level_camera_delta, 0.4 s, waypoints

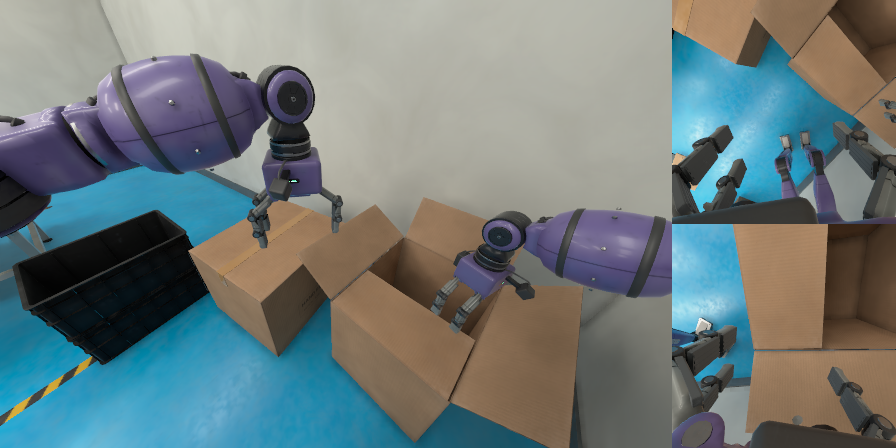R 325 521 339, -7 100 -6, 86 9 50, 128. L -72 286 361, 0 100 0, 99 0 14, 128. Head -8 36. Camera 1157, 0 59 81, 100 0 0

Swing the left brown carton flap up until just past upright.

R446624590499470505500 L500500500500500500500
